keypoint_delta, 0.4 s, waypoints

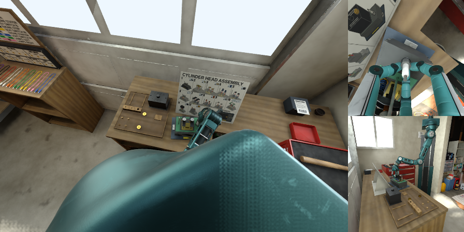R 182 766 351, -3 100 1, -11 0 -99, 7, tips 0 -17 152, 15 9 150, -1 1 149. Base. Head -39 61. Camera 1711, 0 88 48, 100 0 0

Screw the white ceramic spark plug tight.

R501500500499500493501500507t500508496i495496497m505498497 B500500500
